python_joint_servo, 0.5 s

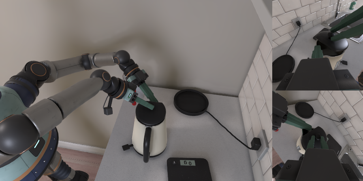R joints 127 -13 -112 70 -85 51 -144, 533 177 246, 64 29 -71, 67 -66 33, 20. L joints 47 60 -27 108 81 -59 -6, 551 239 208, 68 -53 -51, -62 -78 -3, 0. Torso joints 370. Camera 598 -391 849, -14 72 -68, 98 18 -2
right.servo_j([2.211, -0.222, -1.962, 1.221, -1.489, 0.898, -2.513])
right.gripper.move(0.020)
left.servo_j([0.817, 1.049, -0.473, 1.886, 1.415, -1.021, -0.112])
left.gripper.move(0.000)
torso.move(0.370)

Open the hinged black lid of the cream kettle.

right.servo_j([2.213, -0.128, -1.962, 1.328, -1.553, 0.776, -2.379])
right.gripper.move(0.000)
left.servo_j([0.867, 1.027, -0.501, 1.858, 1.414, -1.100, -0.099])
torso.move(0.369)
